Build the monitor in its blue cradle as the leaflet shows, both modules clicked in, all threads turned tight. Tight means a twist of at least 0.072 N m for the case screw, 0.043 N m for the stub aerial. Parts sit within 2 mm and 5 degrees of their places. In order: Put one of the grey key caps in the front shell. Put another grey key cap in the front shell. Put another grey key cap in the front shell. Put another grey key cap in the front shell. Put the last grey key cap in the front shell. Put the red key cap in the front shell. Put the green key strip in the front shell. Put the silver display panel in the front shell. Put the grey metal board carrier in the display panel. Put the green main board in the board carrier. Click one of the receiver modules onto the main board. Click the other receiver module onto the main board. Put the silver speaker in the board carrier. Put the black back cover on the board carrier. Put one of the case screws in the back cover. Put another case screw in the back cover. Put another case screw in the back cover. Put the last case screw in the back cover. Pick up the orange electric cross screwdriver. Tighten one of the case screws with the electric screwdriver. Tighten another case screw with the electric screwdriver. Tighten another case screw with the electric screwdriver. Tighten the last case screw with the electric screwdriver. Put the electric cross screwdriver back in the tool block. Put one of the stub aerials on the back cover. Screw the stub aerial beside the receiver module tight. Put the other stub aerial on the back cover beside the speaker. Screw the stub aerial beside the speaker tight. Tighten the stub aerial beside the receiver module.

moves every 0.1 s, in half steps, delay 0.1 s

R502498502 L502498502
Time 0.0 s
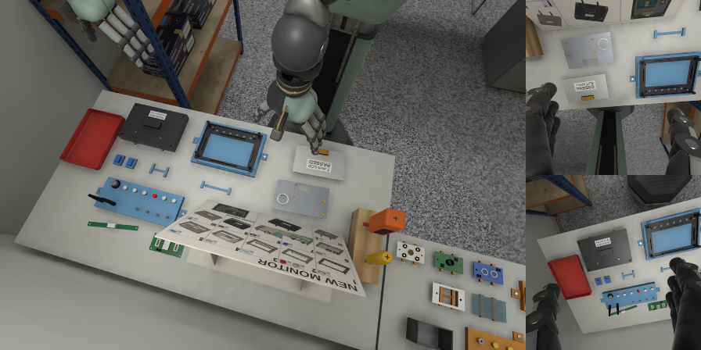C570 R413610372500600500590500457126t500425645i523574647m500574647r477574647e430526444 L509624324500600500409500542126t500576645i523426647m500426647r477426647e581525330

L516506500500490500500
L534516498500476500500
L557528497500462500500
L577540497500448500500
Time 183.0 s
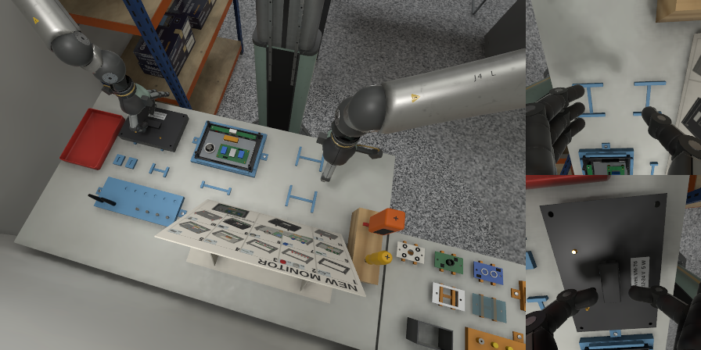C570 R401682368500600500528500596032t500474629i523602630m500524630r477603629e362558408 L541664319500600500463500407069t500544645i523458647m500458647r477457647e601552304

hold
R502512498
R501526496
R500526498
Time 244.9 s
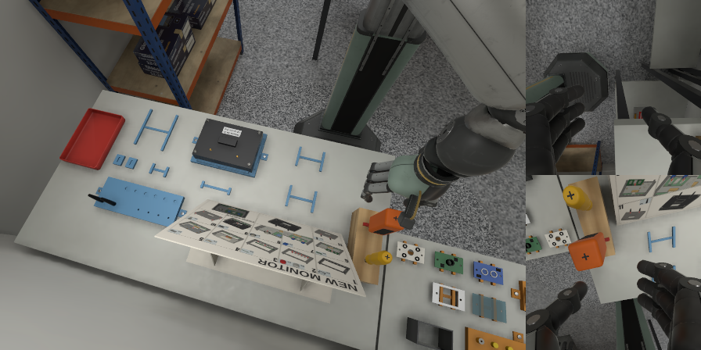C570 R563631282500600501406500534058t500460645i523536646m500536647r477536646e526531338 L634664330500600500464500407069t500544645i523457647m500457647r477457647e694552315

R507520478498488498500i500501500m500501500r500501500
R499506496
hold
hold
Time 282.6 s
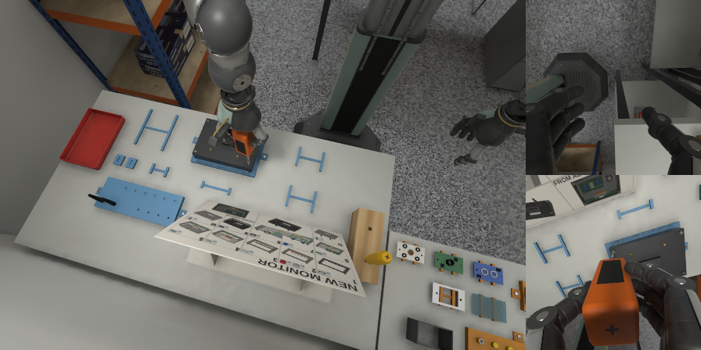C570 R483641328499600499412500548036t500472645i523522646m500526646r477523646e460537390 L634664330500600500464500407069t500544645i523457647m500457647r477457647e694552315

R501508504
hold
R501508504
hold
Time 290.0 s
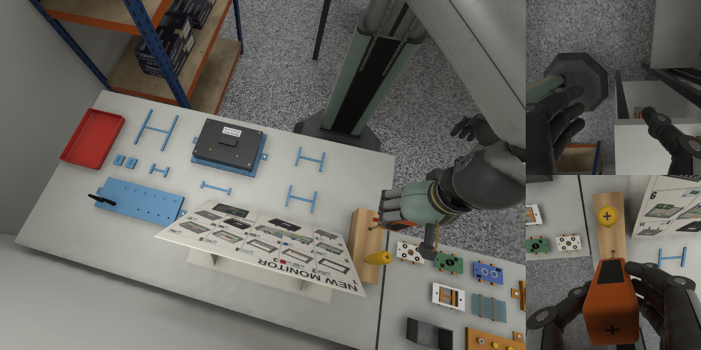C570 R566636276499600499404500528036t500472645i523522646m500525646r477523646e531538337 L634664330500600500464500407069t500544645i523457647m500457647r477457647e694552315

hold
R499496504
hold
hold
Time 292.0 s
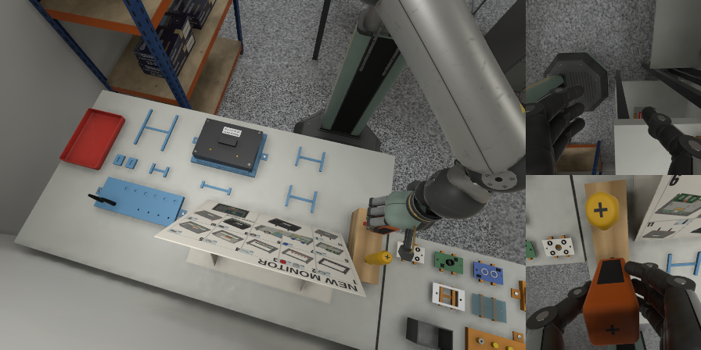C570 R566651276500600499404500528036t500472645i523522646m500525646r477523646e534547337 L634664330500600500464500407069t500544645i523457647m500457647r477457647e694552315

R497498505t500523492i500489496m500488497r500487496
Rt500508498i500496499m500496499r500496499
Rt500499500i500501500m500501500r500501500
R499496504
hold
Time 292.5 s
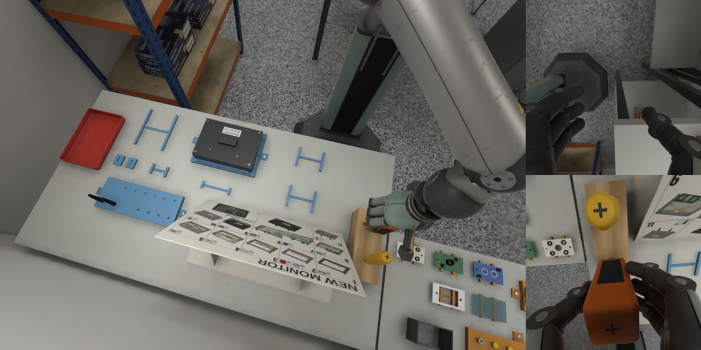C570 R566651276500600499404500528040t500470645i523523646m500527646r477525647e534547337 L634664330500600500464500407069t500544645i523457647m500457647r477457647e694552315

Rt500500499i500501500m500501500r500501500
Rt500498500i500503500m500503500r500503500
Rt500493500i500510500m500507500r500509500
Rt500491500i500514500m500508500r500513500
Rt500494500i500510500r500508500
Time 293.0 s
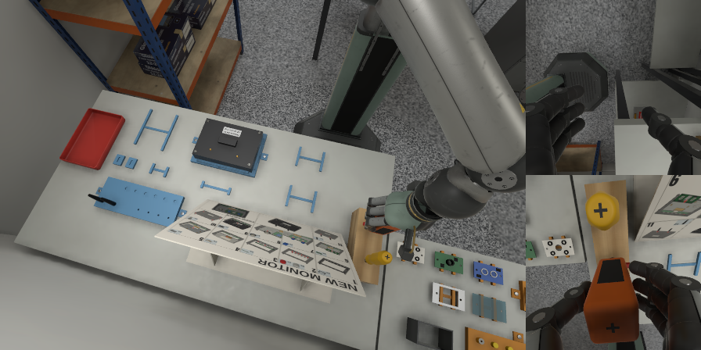C570 R566651276500600499404500528053t500463645i523534647m500534646r477535647e534547337 L634664330500600500464500407069t500544645i523457647m500457647r477457647e694552315

Rt500498500i500504500m500503500r500503500
hold
hold
R499490504
R499478504
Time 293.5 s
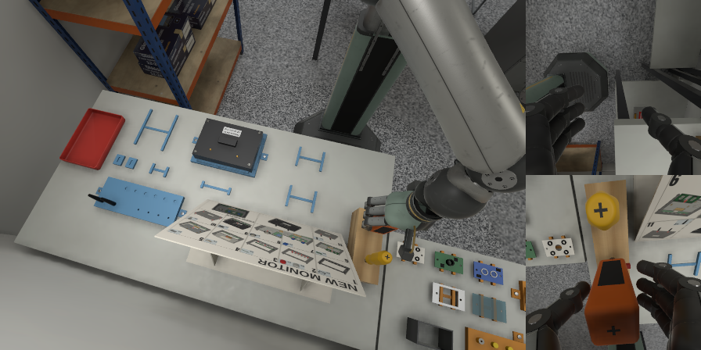C570 R566650276499600499404500528055t500462645i523536646m500536646r477536647e534547337 L634664330500600500464500407069t500544645i523457647m500457647r477457647e694552315

R497458503
R497440503
R497432505
R499434504
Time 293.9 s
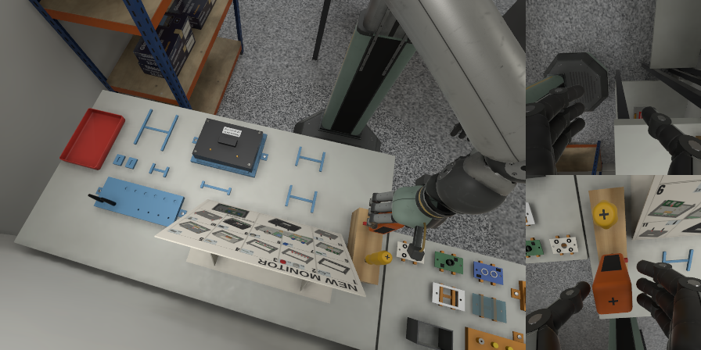C570 R566639276500600499404500528055t500462645i523536646m500536646r477536647e531539337 L634664330500600500464500407069t500544645i523457647m500457647r477457647e694552315

R499460504
R498486502
hold
hold
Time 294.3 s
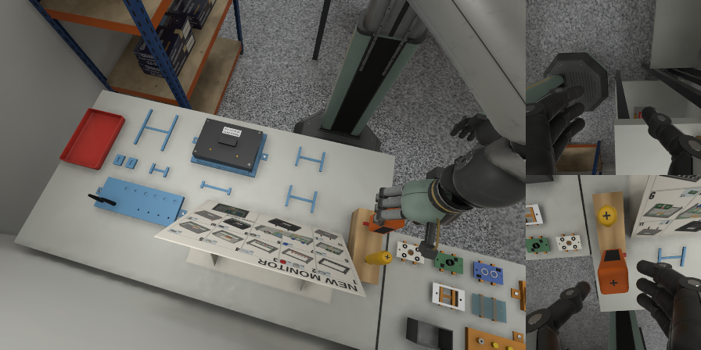C570 R566634276500600499404500528055t500462645i523536646m500536646r477536647e530536337 L634664330500600500464500407069t500544645i523457647m500457647r477457647e694552315

R497490505
R497478505
R499460504
R499446504
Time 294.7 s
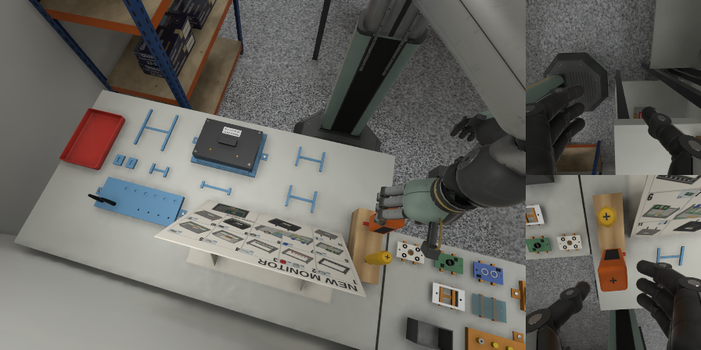C570 R566630276500600499404500528055t500462645i523536646m500536646r477536647e530533337 L634664330500600500464500407069t500544645i523457647m500457647r477457647e694552315

R499446504
R499454504
R498472502e509480502
R497490503
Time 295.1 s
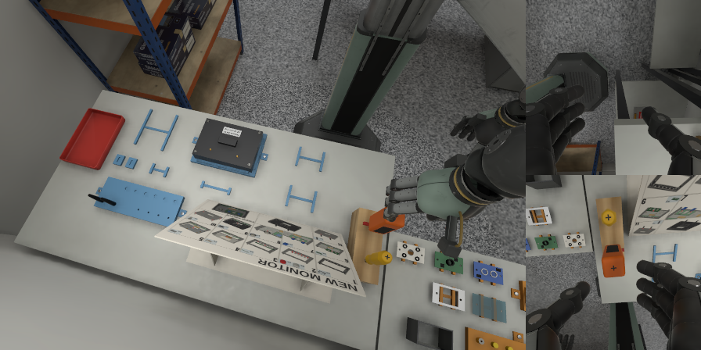C570 R566620276500600499404500528055t500462645i523536646m500536646r477536647e529527338 L634664330500600500464500407069t500544645i523457647m500457647r477457647e694552315

hold
hold
hold
B502496500
R499498504 B505488500
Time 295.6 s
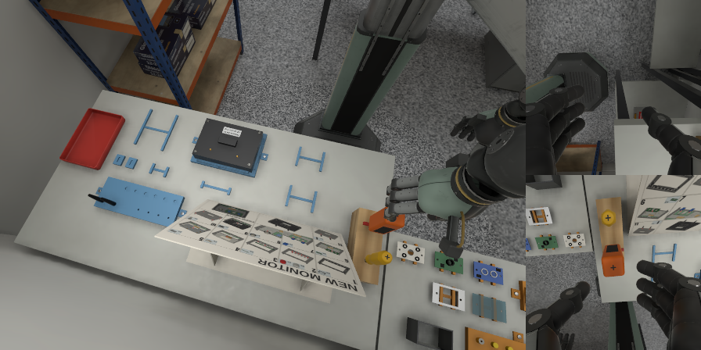C570 R566620276500600499404500528055t500462645i523536646m500536646r477536647e529527338 L634664330500600500464500407069t500544645i523457647m500457647r477457647e693552315

B509478500
B513470500
B516462500
B519455499
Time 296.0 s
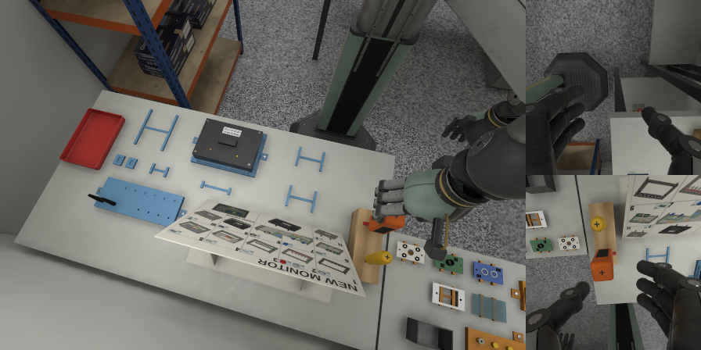C570 R552620274500600499404500528055t500462645i523536646m500536646r477536647e515527337 L620664328500600500463500407069t500544645i523457647m500457647r477457647e679552313

B521449500
B523446500
B524442500
B526438500
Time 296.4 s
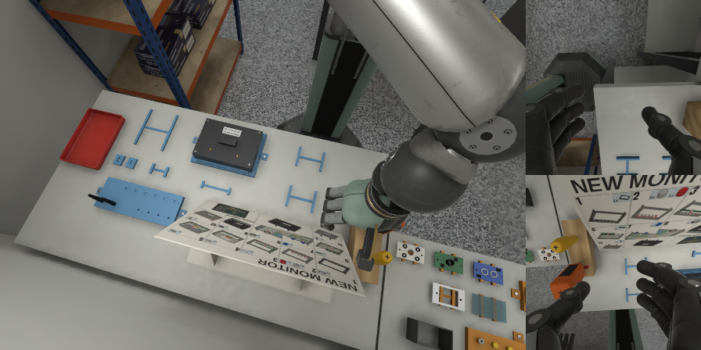C570 R526620271500600499404500528055t500462645i523536646m500536646r477536647e489527333 L594664325500600500463500407069t500544645i523457647m500457647r477457647e654552310

B526438500
B527437499
B526439499
B525442500
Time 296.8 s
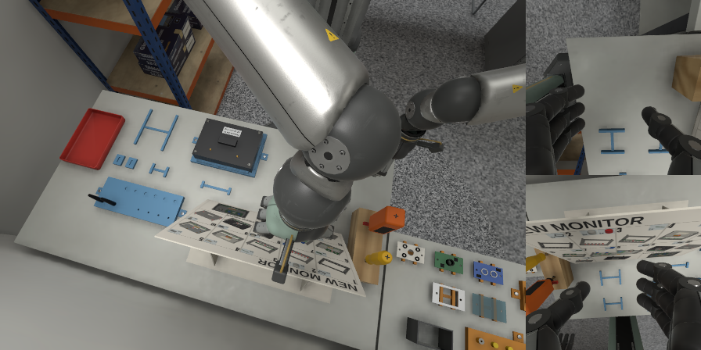C570 R500621268500600499404500528055t500462645i523536646m500536646r477536647e460527330 L568664321500600500463500407069t500544645i523457647m500457647r477457647e624552306

B522446500
B520451500
B518456500
B515464500
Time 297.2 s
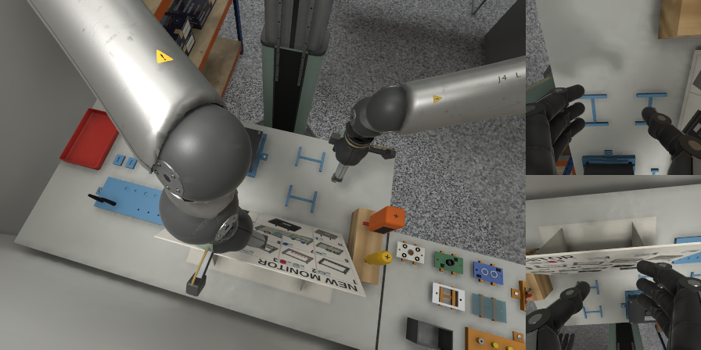C570 R475620265500600499404500528055t500462645i523536646m500536646r477536647e436527327 L543664318500600500463500407069t500544645i523457647m500457647r477457647e601552303

B512471499
B509480499
B505489500
hold
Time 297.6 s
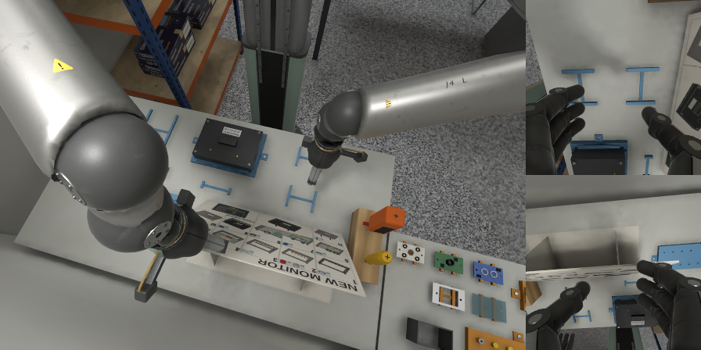C570 R462621263500600499404500528055t500463645i523536646m500536646r477536647e426527326 L530664317500600500463500407069t500544645i523457647m500457647r477457647e590552302

hold
hold
hold
hold
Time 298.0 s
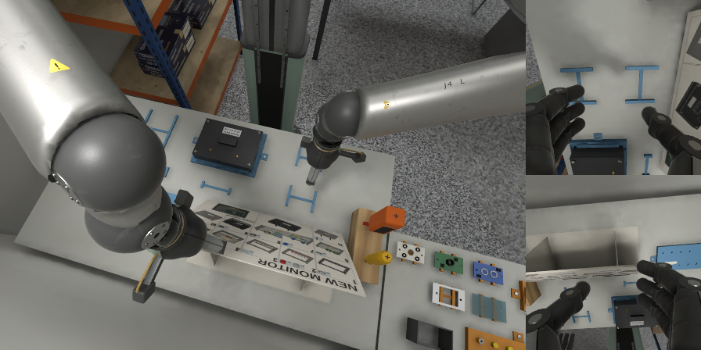C570 R463620264499600499404500528055t500462645i523536646m500536646r477536647e426527325 L531664317500600500463500407069t500544645i523457647m500457647r477457647e591552302

hold
hold
hold
hold
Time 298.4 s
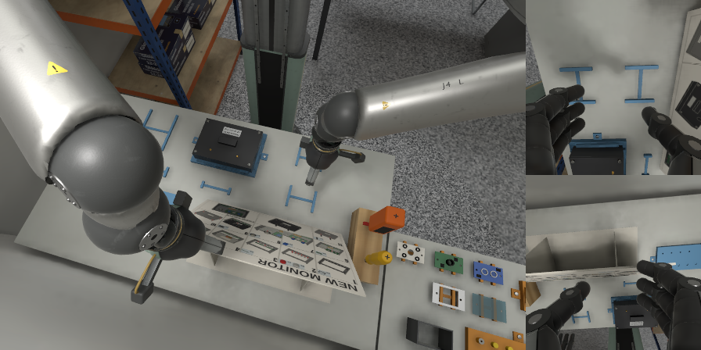C570 R462621263500600499404500528055t500462645i523536646m500536646r477536647e426527326 L530664316500600500463500407069t500544645i523457647m500457647r477457647e590552302

hold
R480488511500510500500t500503500i500497500m500497500r500497500
R457482520500520500500t500506500i500494500m500494500r500494500e465482508
R429486530502534500500t500509500i500491500m500491500r500491500e440480516
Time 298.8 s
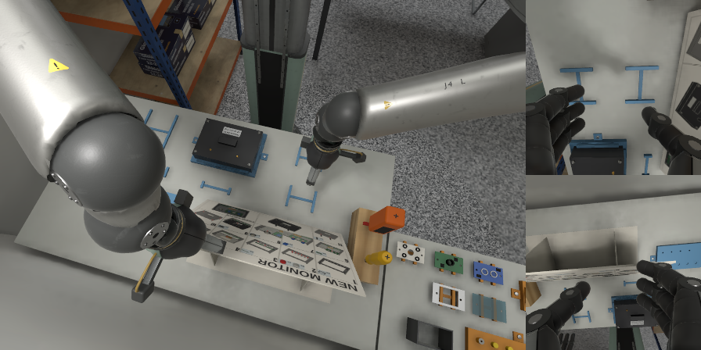C570 R460619264499600499406500533053t500464645i523535647m500534646r477535647e421524327 L531664317500600500463500407069t500544645i523457647m500457647r477457647e590552302

R411494541502546502500t500511500i500489500m500489500r500489500e425488521
R400496545502552502500t500512500i500488500m500489500r500488500e420484528
R400498547504552501500t500504499i500498499m500498499r500497499e423488532
R401498545504550501500t500514496i500493498m500493498r500493498e426498533
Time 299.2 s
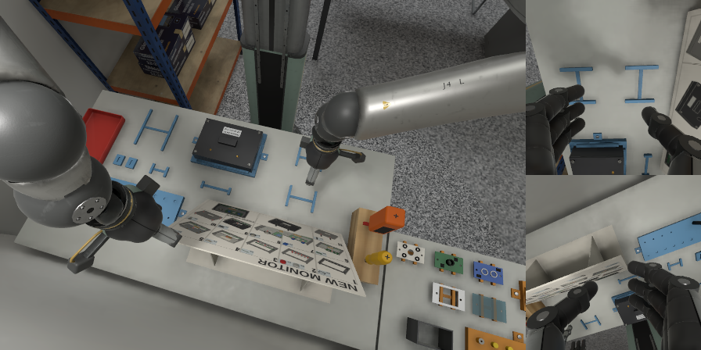C570 R441618273499600501422498563030t500475645i523522647m500523646r477523647e403521333 L530664317500600500463500407069t500544645i523457647m500457647r477457647e590552302

R401498545504552501500t500502500i500498500m500498500r500497500
R401498545504552501500t500502500i500499500m500500501r500499500e433498540
R401500545502552502500t500511496i500494499m500494499r500493498e442490542
R403498542502550502500t500499501i500499500m500499500r500499500e444494543
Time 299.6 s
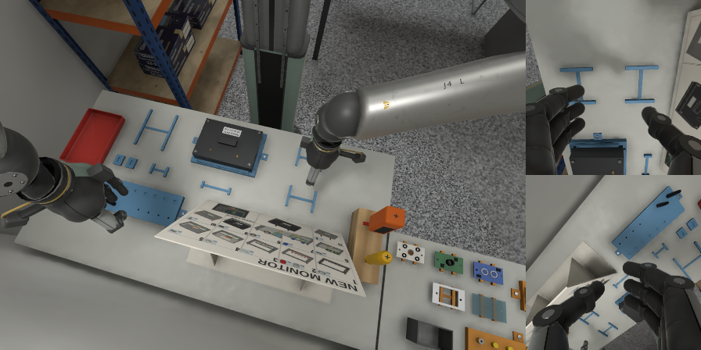C570 R419618282499600504453496588023t500480644i523520646m500521646r477520646e387520343 L530664317500600500463500407069t500544645i523457647m500457647r477457647e591552302

R401498545504550501500t500505499i500498500m500497499r500497500
R401498543504552501500t500495502i500502501m500501501r500503501
R401500543503552503500t500496502i500501501m500501501r500502501
R401502543503552503500
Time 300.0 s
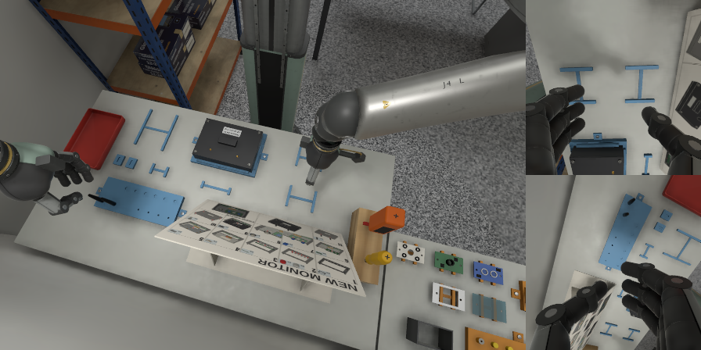C570 R397618291501600507491494599018t500483643i523518646m500518646r477518646e374521354 L530664317500600500463500407069t500544645i523457647m500457647r477457647e591552302

R405508542504550501500
R422538536504542501500
R445570527502530502500
R471592515500516502500
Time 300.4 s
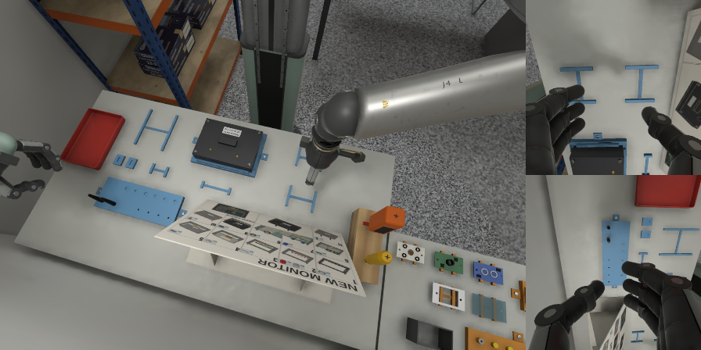C570 R379624299502600509525491597021t500480645i523519646m500519646r477519647e366528362 L530664317500600500463500407069t500544645i523457647m500457647r477457647e591552302

R493600506
R502604502
R504604501
R503604503
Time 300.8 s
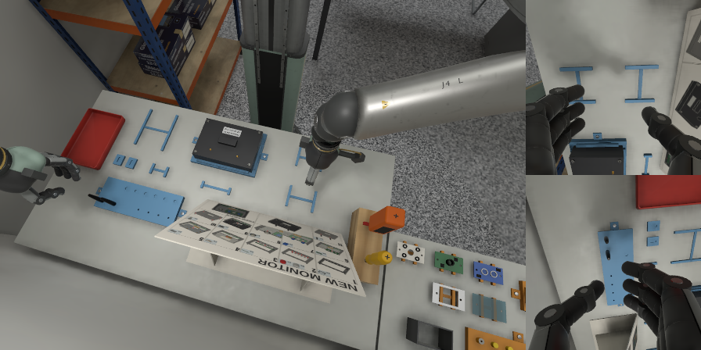C570 R376650300502600509529491595021t500480645i523519646m500519646r477519647e368540358 L530664317500600500463500407069t500544645i523457647m500457647r477457647e590552302

R503602503
R501586504
R500562502
R500532502
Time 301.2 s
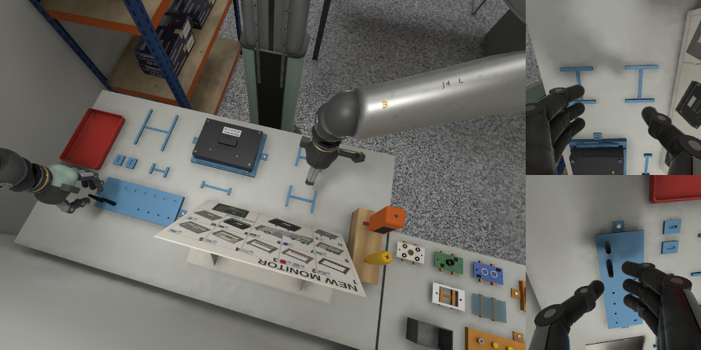C570 R376667301502600509529491595021t500480645i523519646m500519646r477519647e372552354 L530664317500600500463500407069t500544645i523457647m500457647r477457647e590552302

hold
hold
hold
hold
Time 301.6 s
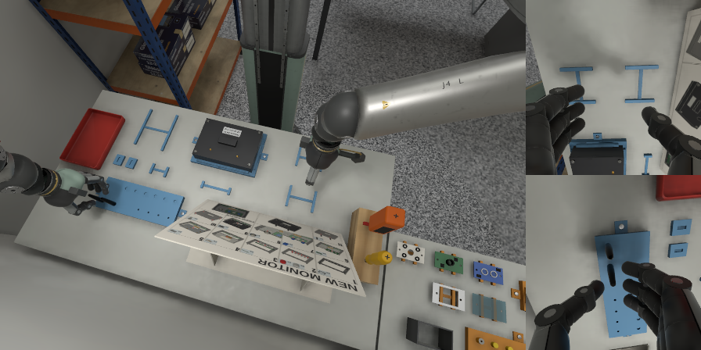C570 R376670300502600509528491595021t500480645i523519646m500519646r477519647e372553354 L530664317500600500463500407069t500544645i523457647m500457647r477457647e590552302

hold
R502500502
R504500501
hold
hold
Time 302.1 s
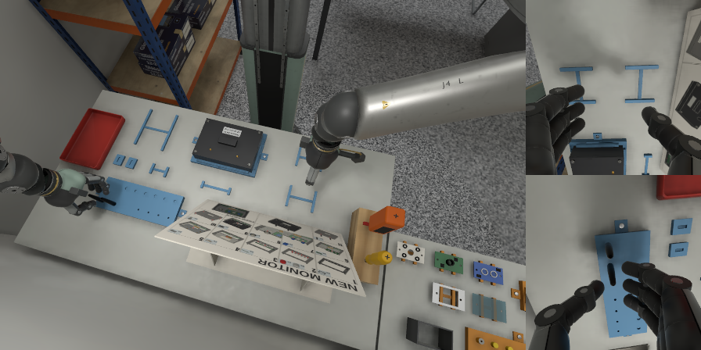C570 R377670300502600509528491595021t500480645i523519646m500519646r477519647e372553354 L530664317500600500463500407069t500544645i523457647m500457647r477457647e590552302

R500498502
hold
R502506502500500498500
R509524502
R509540502
R505548503
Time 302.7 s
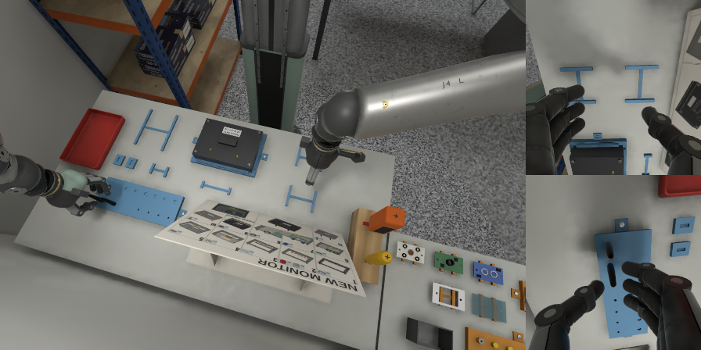C570 R378674300503600508528491595021t500480645i523519646m500519646r477519647e374556352 L530664317500600500463500407069t500544645i523457647m500457647r477457647e590552302

R503544503
R502534502
R502520502
hold
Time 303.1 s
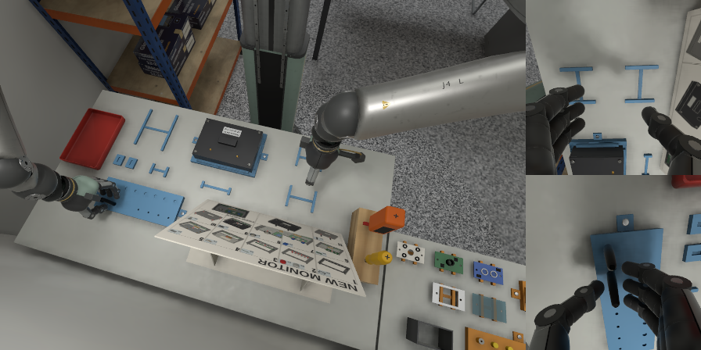C570 R378683300503600509528491595021t500480645i523519646m500519646r477519647e377562351 L530664317500600500463500407069t500544645i523457647m500457647r477457647e590552302

hold
hold
Rt500504500i500497500m500497500r500497500
Rt500505500i500495500m500495500r500495500
Rt500505500r500495500
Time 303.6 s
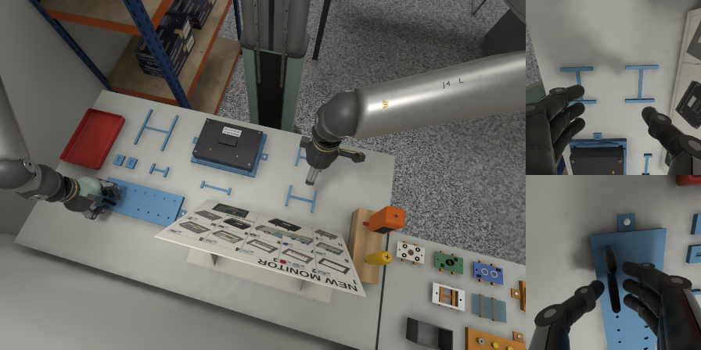C570 R378683300503600508528491595019t500481645i523518646m500518646r477518647e377562351 L530664317500600500463500407069t500544645i523457647m500457647r477457647e590552302

Rt500505500i500495500m500495500r500495500
Rt500505500i500495500m500495500r500495500
Rt500505500i500495500m500495500r500495500
Rt500500499i500495500m500500499r500495500
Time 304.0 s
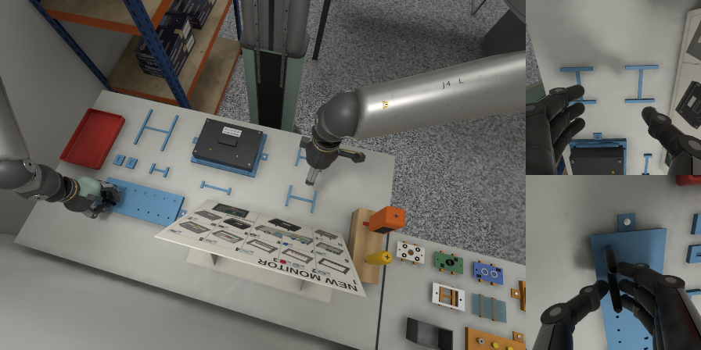C570 R378683300503600508528491596009t500486645i523511647m500513647r477511647e377562351 L530664317500600500463500407069t500544645i523457647m500457647r477457647e590552302

Rt500499499i500495500m500500499r500495500
Ri500495500r500495500
Rt500503499i500500499m500498499r500500499
Rt500505499i500501499m500497499r500500499
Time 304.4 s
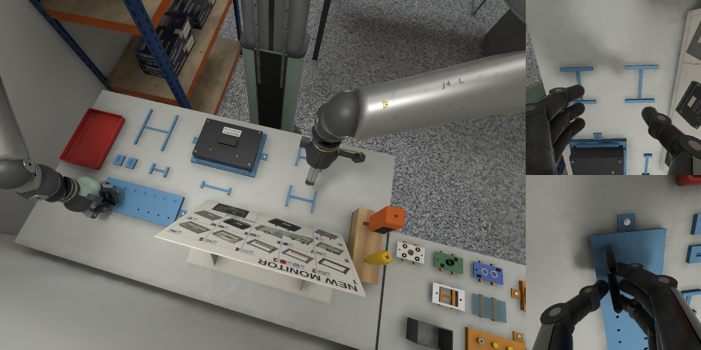C570 R378683300503600508528491595011t500485645i523506647m500514647r477506647e377562351 L530664317500600500463500407069t500544645i523457647m500457647r477457647e590552302

hold
hold
hold
R500490502t500502499
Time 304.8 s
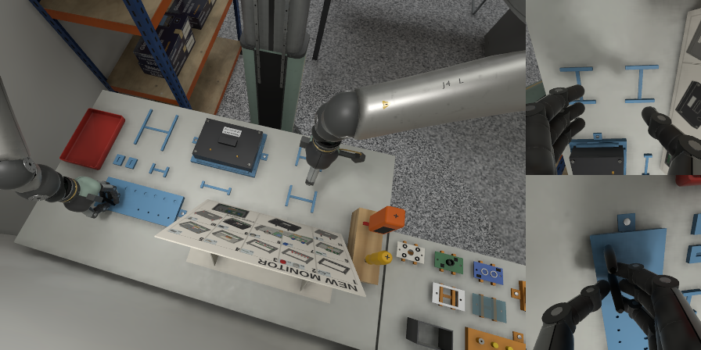C570 R378683300503600508528491595009t500487645i523507646m500514647r477507646e377562351 L530664317500600500463500407069t500544645i523457647m500457647r477457647e590552302

R500482502m500496499
R500478502
R503476505500496500500
R527476512500482500500e496478499
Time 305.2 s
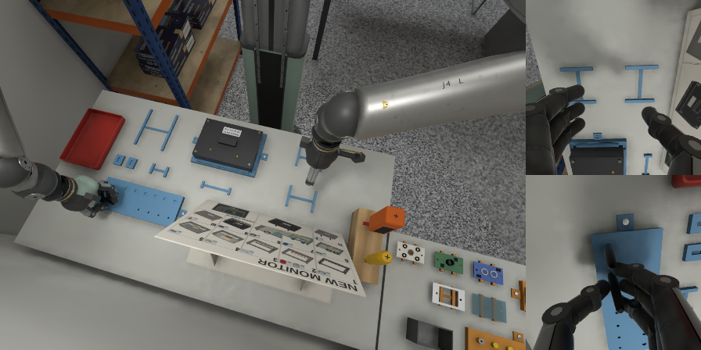C570 R378680300503600508528491596009t500487645i523508646m500514647r477507646e375559352 L530664317500600500463500407069t500544645i523457647m500457647r477457647e590552302

R554478523500468500500e497470497
R578482529500456500500
R594486536500446500500
R599488539502442500500
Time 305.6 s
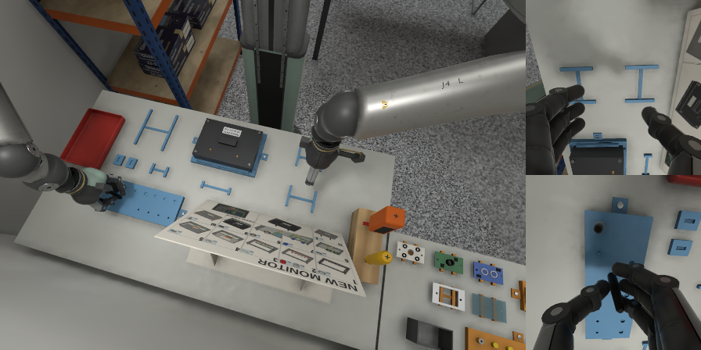C570 R391676305500600509501491600009t500487645i523508646m500514647r477507646e375553351 L530664317500600500463500407069t500544645i523457647m500457647r477457647e590552302

R597488538502444500500e517502484
R598488535500444500500e520506481
R597490538500444500500e527504475
R595490538500444500500e531514474
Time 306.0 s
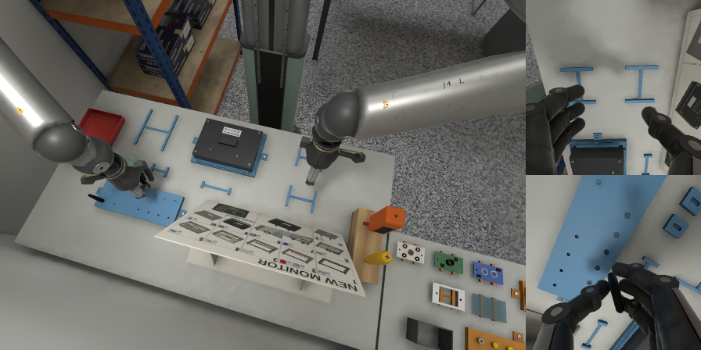C570 R413674313496600508459491591009t500487645i523508646m500514647r477507646e379553347 L530664317500600500463500407069t500544645i523457647m500457647r477457647e590552302

R597488538502444498500e533514474
R597488540502444500500e547504463
R597488538500444500500
R597490538500442500500
